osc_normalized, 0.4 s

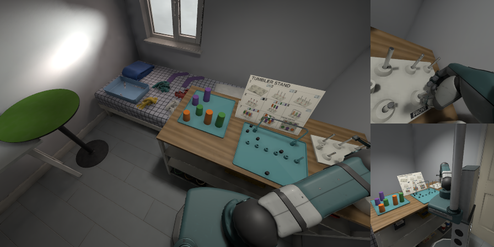R 485 -650 91, 0 0 -100, 53 -85 0, 24, tips 15 27 124, 24 67 126, 6 67 126. Base. Camera 13 187 770, 60 12 -79, 20 -98 0

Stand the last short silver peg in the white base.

[0.000, 0.003, 0.011, 0.000, 0.000, 0.000, 0.49, 0.000, 0.000, 0.000, 0.000, 0.000, 0.000, 0.000, 0.000, 0.000, 0.000, 0.000, 0.000]
